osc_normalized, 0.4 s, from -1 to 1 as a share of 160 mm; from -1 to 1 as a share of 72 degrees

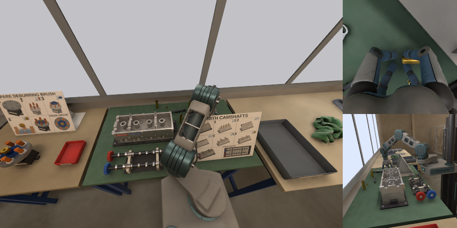R 537 -165 18, -7 0 -100, 9 100 -1, 29, tips 0 -22 157, 26 0 158, 0 25 157, -26 0 156. Base. Head -6 49. Camera 17 155 743, 66 -7 -75, -10 -99 0

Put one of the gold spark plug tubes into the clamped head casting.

[0.140, 0.028, 0.019, 0.013, -0.015, 0.165, 0.68, 0.000, 0.000, 0.000, 0.000, 0.000, 0.000, 0.000, 0.000, 0.000, 0.000, 0.000, 0.000, 0.000, 0.000, 0.000, 0.000, 0.000]
